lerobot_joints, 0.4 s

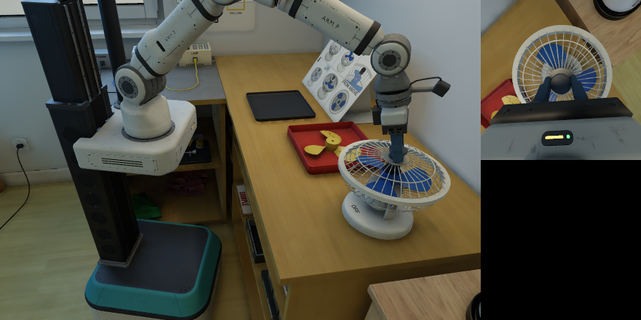R joints 16 40 74 0 48 0, 743 -201 203, 31 -9 -95, -28 -96 0, 39. Torso joints 476. Base. Camera 464 -886 630, -10 81 -58, 99 13 2
{"j1.pos": 16.4, "j2.pos": 40.0, "j3.pos": 73.6, "j4.pos": -0.1, "j5.pos": 47.8, "j6.pos": -0.1, "grip.pos": 35, "t1.pos": 475.7, "forward.pos": 0.0, "left.pos": 0.0, "turn_left.pos": 0.0}

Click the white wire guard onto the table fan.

{"j1.pos": 16.3, "j2.pos": 39.9, "j3.pos": 73.6, "j4.pos": -0.2, "j5.pos": 47.9, "j6.pos": -0.1, "grip.pos": 59, "t1.pos": 475.6, "forward.pos": 0.2, "left.pos": 0.0, "turn_left.pos": 0.0}
